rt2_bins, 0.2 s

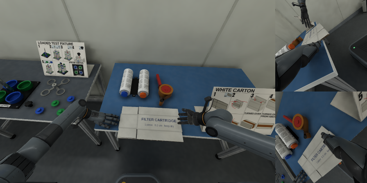R 450 -210 925, 25 93 -28, 32 -36 -88, 28, tips 58 103 74, 33 142 97, 6 153 101, -22 142 100. L 464 232 756, 0 -13 -99, -3 99 -13, 29, tips 58 -103 74, 33 -143 96, 6 -154 100, -22 -144 97. Base. Head 0 50. Camera 127 0 1522, 64 0 -77, 0 -100 0

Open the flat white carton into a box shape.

0 127 114 119 116 130 128 181 128 128 128 128 128 128 128 128 128 128 128 128 128 128 128 128 128 128 180 128 128 128 128 128 128 128 128 128 128 128 128 128 128 128 128 128
